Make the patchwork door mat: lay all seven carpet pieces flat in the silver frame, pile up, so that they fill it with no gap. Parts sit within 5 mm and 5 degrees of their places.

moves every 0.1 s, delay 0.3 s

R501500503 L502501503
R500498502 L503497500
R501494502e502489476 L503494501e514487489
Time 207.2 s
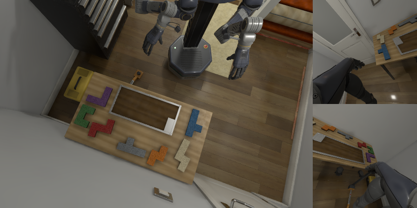C578 R495730390497600491428491431096t515488623i521606624m504606625r487607622l472604602e474724471 L601711348497600499497501600096t515512623i521394624m504394625r487393622l472396602e604725421

R501488502e502483476 L503489502e513483490
R501483503e502478476 L503483503e513478490
R501478503e502474475 L502479503e514473490
R501474503e502471474 L502475502e515468490
R501475503e502471474 L503475502e515469490
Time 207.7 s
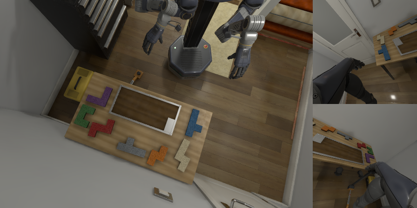C578 R495725389497600491428492431096t515488623i521606624m504606625r487607622l472604602e474720471 L601705347497600499497501600096t515512623i521394624m504394625r487393622l472396602e605719421

R501476502e502472475 L503476502499499499500e515471490
R501480502e502474475 L503480503e514474490
R500482502e502476475 L503482503e514476490
R500482503e502477475 L503483503e514476489
R501480503e502475475 L503481502e515474489
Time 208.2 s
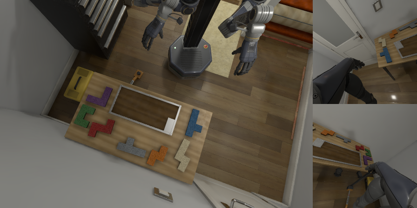C578 R495712390497600491428492431096t515488623i521606624m504606625r487607622l472604602e474707471 L601692347498600498496502600096t515512623i521394624m504394625r487393622l472396602e605706421

R501481503e502475475 L504480502e515474489
R501480502e502474474 L504479503499499501500e514473489
R501479502e502474474 L504478503e514473490
R501479503e502474474 L504478503e514473490
R501479503e502473474 L505477503e515472489
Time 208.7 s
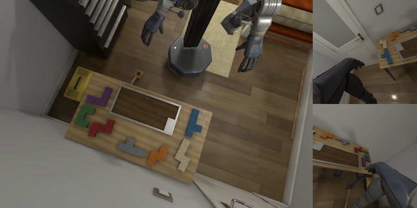C578 R495702390497600491428492431096t515488623i521606624m504606625r487607622l472604602e474697471 L601682347498600498496501600096t515512623i521394624m504394625r487393622l472396602e605696421

R501478503e502472473 L505476503e515471489
R501478502e502472473 L505476503e515472489
R501478502e502472473 L505476504e515472489
R501480503e502473474 L505478504498499501500e514474489
R500484503e501476474 L505482503e513478489
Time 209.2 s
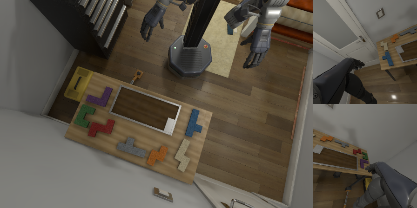C578 R495690390497600491428492431096t515488623i521606624m504606625r487607622l472604602e474685471 L601670347498600499496501600096t515512623i521394624m504394625r487393622l472396602e605684421

R500490503e501483474 L505487503
hold
R501499503
hold
hold
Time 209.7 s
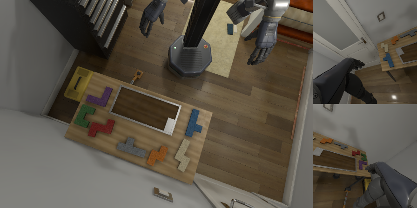C578 R495683390497600491428492431096t515488623i521606624m504606625r487607622l472604602e474678472 L601663347498600499497501600096t515512623i521394624m504394625r487393622l472396602e604678421

hold
hold
Le522495483
R501499502 L505495503e528497479
L506496503e530497478
L506496503498499501500e529497480
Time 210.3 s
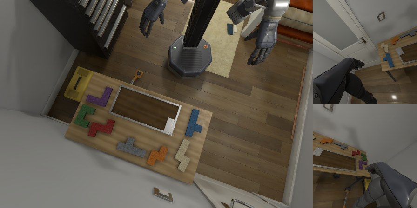C578 R495683390497600491428492431096t515488623i521606624m504606625r487607622l472604602e474678472 L601663348498600498497502600096t515512623i521394624m504394625r487393622l472396602e605678420

L505496504e528497482
hold
hold
hold
hold
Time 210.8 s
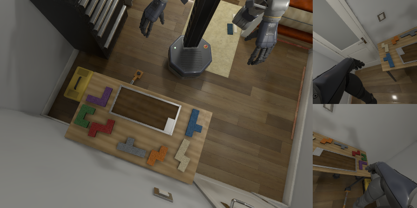C578 R495683389497600491428492431096t515488623i521606624m504606625r487607622l472604602e474677472 L601663347498600498496502600096t515512623i521394624m504394625r487393622l472396602e613680414

B503498498
B508495496
B515491492
B521487489
L501499500 B526483486
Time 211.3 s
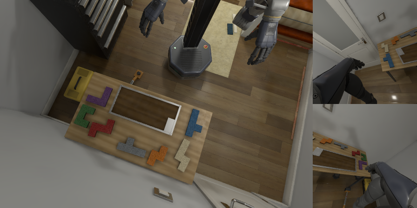C578 R494682389497600491428492431096t515488623i521606624m504606625r487607622l472604602e473678471 L600663347497600498497502600096t515512623i521394624m504394625r487393622l472396602e612680412

L501500501500500500500 B531480484
B535477481
B539474479
L503498503 B543471476
B547469474
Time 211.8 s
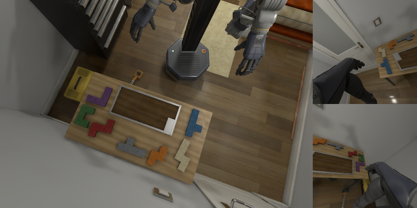C578 R479683379497600491424492435096t515488623i521606624m504606625r487607622l472604602e463678463 L582663331497600499502501600096t515512623i521394624m504394625r487393622l472396602e598680397

L505499499 B549468473
B551467472
L513503493 B552465472
L514506490501499500500 B554464472
L507505491502500499500 B553466473
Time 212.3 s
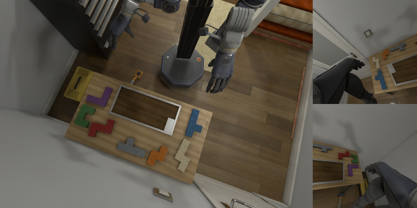C578 R449683369497600491418493443096t515488623i521606624m504606625r487607622l472604602e444675447 L547661311497600497512503599096t515512623i521394624m504394625r487393622l472396602e574680370

L491503494 B552466473
L480507495 B551465472
R486507498500500499500 L483505498500500499500 B550465472
B547468474
B544471476
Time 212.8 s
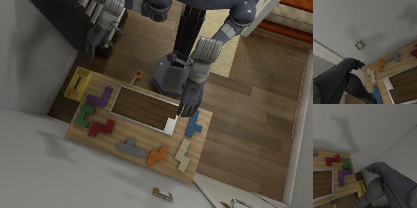C578 R422683353496600492413493452096t515488623i521606624m504606625r487607622l472604602e421676432 L514663285497600499523501597096t515512623i521394624m504394625r487393622l472396602e543677344

B540474479
B535477481
B530480484
B526483486
R501499502 B521487489
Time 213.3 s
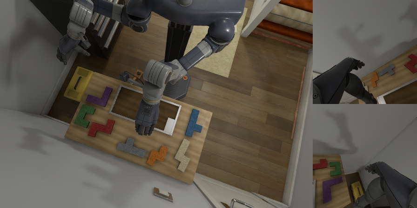C578 R395683346495600493409492459096t515488623i521606624m504606625r487607622l472604602e401676424 L480663269497600499531502595096t515512623i521394624m504394625r487393622l472396602e515678326

B515491492
B509494495
hold
hold
hold
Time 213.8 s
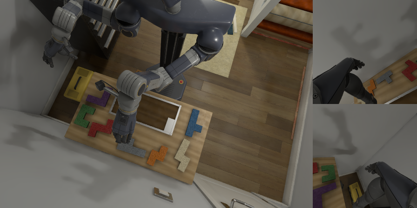C578 R382683343495600493407492463096t515488623i521606624m504606625r487607622l472604602e392676421 L464663264497600499535502594096t515512623i521394624m504394625r487393622l472396602e503678319

hold
hold
hold
hold
hold
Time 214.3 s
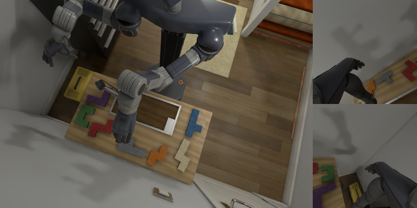C578 R383683344495600493407492463096t515488623i521606624m504606625r487607622l472604602e392676421 L465663264497600499535502594096t515512623i521394624m504394625r487393622l472396602e503678319

hold
R502496501 L502497501
R501490500e500491499 L501490501e500490500
R501482500e500483499 L501482500e500481500
R502477501e500479499 L502477501e500477500
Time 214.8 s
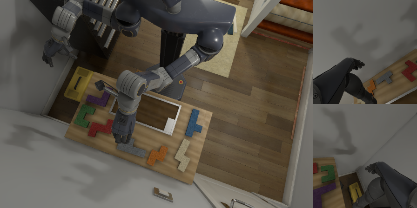C578 R382683344495600493407492463096t515488623i521606624m504606625r487607622l472604602e392676421 L464663264497600499535502594096t515512623i521394624m504394625r487393622l472396602e503678319

R502478502e499481499 L503479501e500479500
R502484501e499484500 L502484501e500485499
R502493500 L501493501e500493499
Le500499500
hold
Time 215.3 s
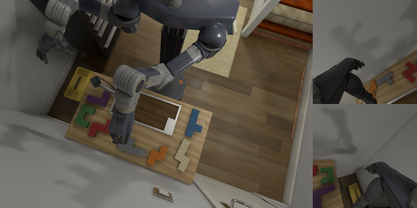C578 R382672344495600493407492463096t515488623i521606624m504606625r487607622l472604602e392666421 L464653264497600499535502594096t515512623i521394624m504394625r487393622l472396602e503667318

hold
hold
R503506498500499500500t500504501i500496501m500496500r500496500l500497502e501499503 L510504502500501501500t500496501i500504501m500504500r500504500l500503502
R504515492500497500500t500512501i500488501m500488500r500488500l500491505e500504503 L518511502499503502500t500489501i500512501m500512500r500512500l500509505
R506527485499495501500i500486501m500488500r500488500e497516499 L528521501498505506500t500489501i500513501m500512500r500512500
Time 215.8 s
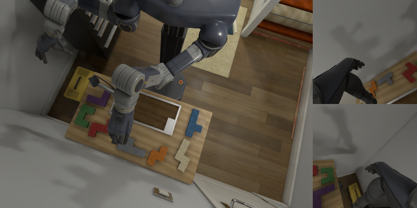C578 R382672343495600493407492463096t515488623i521606624m504606625r487607622l472604602e392665421 L464653264497600499535502594096t515512623i521394624m504394625r487393622l472396602e503667318

R508536479498493502500t500512500i500489500m500488500r500488500l501491504e495526496 L536527501497506511500t500488500i500511500m500512500r500512500l501509504
R509541476496492502500t500507501i500498500m500498500r500494500e496531497 L539528502495506514500t500492501i500502500m500502500r500506500
R509543476495491501500t500502500i500499500m500499500r500499500l501500500e499534499 L538527503494506515500t500499500i500501500m500501500r500501500l500501500e505527500
R509544477494491501500t500508500i500497500m500498500r500498500l500498501e501536500 L536525504493506516500t500493500i500503500m500502500r500502500l500502501e510545504
R508545477493491502500t501520499i500490500m500493500e503538502 L534525504491505516500t501479499i500511500m500507500
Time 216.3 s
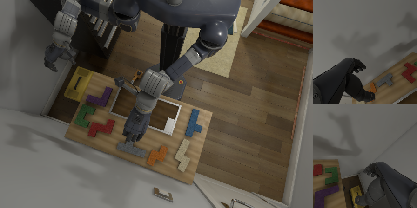C578 R385688334494599489412489454072t515504625i521590626m504591625r488591622l473593608e391674420 L478664264482598495542513590072t515496625i521410626m504409625r488409622l473407608e505688316

R509544476492491502500t500499500i500501500m500499500r500498500e506540501 L534525503490505515500t500501500i500499500m500501500
R509544475492491501500t500493500i500502500m500499500e508540502 L535526503490505515500t500506500i500498500m500501500
R509544474492491501500e510539501 L538529503489505513500
R508543474492491501500e512538500 L541531503487504510500
R508542474493490501500e513534497 L543532503487504504500
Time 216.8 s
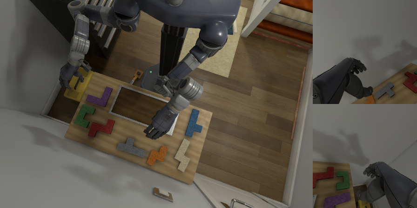C578 R389713320495597476421481441064t515509625i521588626m504589625r488589622l472591609e393694421 L495678266453587482543540581065t515491625i521412626m504411625r488411622l473409609e511712321

R508542473495490501500e511530493 L544533503489504498500
R508542471497490501500e508523487 L543534503490504495500
R508542470499490501500e504517482 L542535503490504493500
R508541469502490501500e499510475 L542534503489504491500
R508541468504490500500e496504469 L542534504489504490500
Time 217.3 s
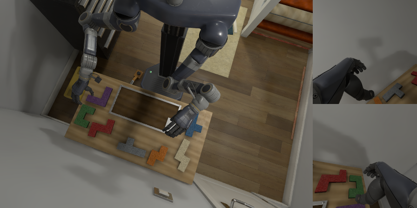C578 R394737305500594465434474430068t515505625i521588626m504588625r488589622l472591609e399711418 L518696267448579467547559566067t515494625i521412626m504412625r488411622l473409609e524731329

R509539466506489500500e493497463 L542534503490503489500
R509537465508488500500 L542534503490503488500
R509534463510488500500 L542534503490503487500
R509530460511487500500 L542534503491502486500e529516519
R509525459511487500500 L541534503492502485500
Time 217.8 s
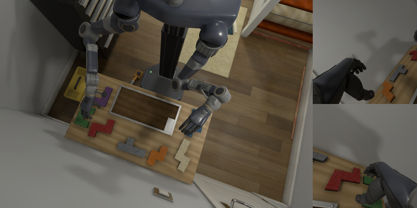C578 R399759287506597475450481415068t515505625i521588626m504588625r488589622l472591609e397712400 L540714268461580454562560551067t515494625i521412626m504412625r488411622l473409609e538742336

R509520460510487500500 L541535504492502484500
R507515470507490500500 L541534503493502483500
R504511482504495500500 L540533503495502482500
R501507493 L538532503496502481500
R501503499 L536531503497502482500
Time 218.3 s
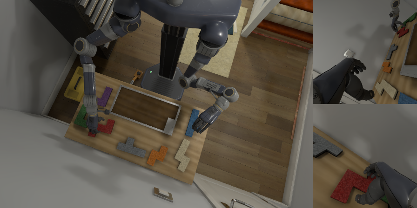C578 R405773267510599496472499404068t515505625i521588626m504588625r488589622l472591609e399705371 L564733269482580443579546539067t515494625i521412626m504412625r488411622l473409609e550748344

R500500501499500500500 L528523503499501486500
L518514502500500491500
L510508501500500495500
L505504501
L501501501500500499500
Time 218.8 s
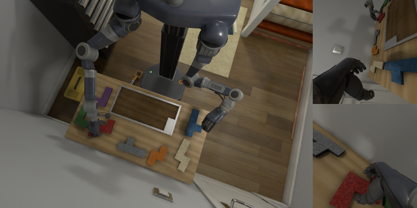C578 R405776265510599497473500404068t515505625i521588626m504588625r488589622l472591609e401706369 L581747270502580440590524536067t515494625i521412626m504412625r488411622l473409609e554749346

L500499501
hold
hold
hold
hold
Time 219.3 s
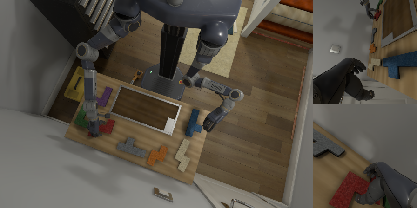C578 R405776265510599497473500404068t515505625i521588626m504588625r488589622l472591609e401706369 L582748270504580440591522536067t515494625i521412626m504412625r488411622l473409609e554749346

R501499501
R501498502 L501499502
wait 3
R500505501t500504500i500496500m500495500r500495500l500496500
R499511501l500495500
R500513501501499500500i500496500m500495500r500495500l500495500
R501511501t500503500i500496500m500495500r500495500l500495500
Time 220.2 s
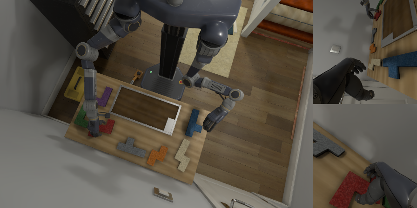C578 R405776266510599497473500404067t515506625i521588626m504588625r488589622l472590609e401706369 L582748270504580440591522536067t515494625i521412626m504412625r488411622l473409609e554749346

R501506501t500504500i500496500m500495500r500495500l500494500e502501497
Ri500495500m500495500r500495500l500495500e500498498
Rt500504500i500495500m500495500r500495500l500495500
Rt500504500i500495500m500495500r500495500l500494500
Rt500504500i500494500m500499500r500495500l500494500
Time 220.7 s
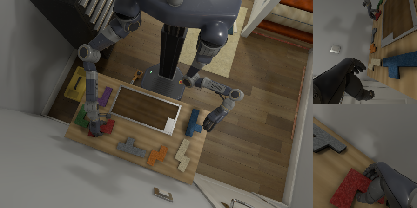C578 R405781266510599498474501403054t515511625i521581626m504580625r488580622l473580609e402708368 L582748270504580440591522536067t515494625i521412626m504412625r488411622l473409609e554749346

Rt499500500i500494500m500501500r500495500l500495500
Rt500507499i500496499m500497499r500499500
Rt501524495i500490497m500493498r500497499
Rt503539489i500483495m500489497r500495499
Rt503541486i499479494m500489497
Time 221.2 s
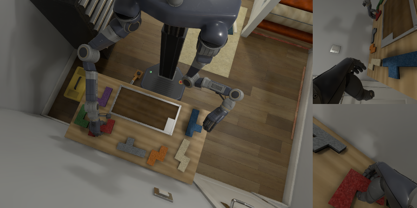C578 R405781266510599498474501403047t515513625i521574626m504577626r488574622l472572609e402708368 L582748270504580440591522536067t515494625i521412626m504412625r488411622l473409609e554749346

Rt503541486i499477494m500487497l500499500
Rr501494499
R500498501l500499500
R500493501i500476494
R502486501
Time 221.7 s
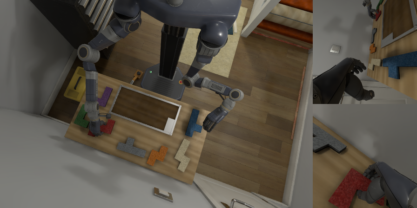C578 R405781266510599498474501403042t516517624i520575625m504574625r487574622l472571609e402708368 L582748270504580440591522536067t515494625i521412626m504412625r488411622l473409609e554749346

R511473503
R522464506
R537473509500501501500e493488504
R549488512e499497499
R555497513t501540486m501487496r500494498e503504497
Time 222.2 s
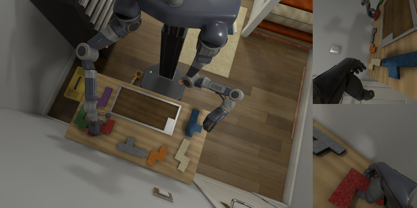C578 R408773266510599498474500403042t517517624i521575625m503574625r488574622l472570609e399704370 L582748270504580440591522536067t515494625i521412626m504412625r488411622l473409609e554749346

R555499512e506508494
R555499512e509510491
R555499513500501500500e511510488
R554499513e513510485
R555500513e515511483
